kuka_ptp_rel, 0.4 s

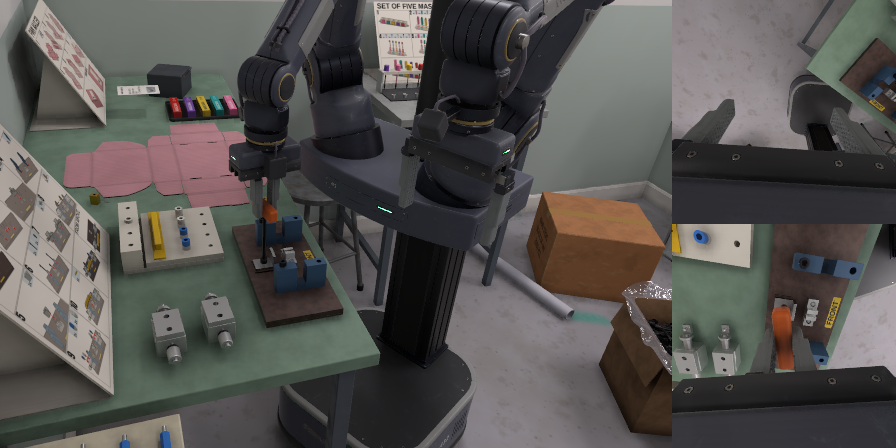R joints -60 49 -45 103 18 48 116, 421 -28 141, 1 0 -100, -96 27 -1, 17. L joints 4 12 -1 93 -21 74 0, 433 318 287, 0 0 -100, 0 -100 0, 110. Torso joints 538. Base. Camera 995 594 633, -67 -53 -52, -66 75 7

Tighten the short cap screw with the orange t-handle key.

R: PTP_REL {A1 1.95, A2 -2.36, A3 3.28, A4 -0.55, A5 -4.41, A6 0.73, A7 -10.69}
R: GRIP(0.4)
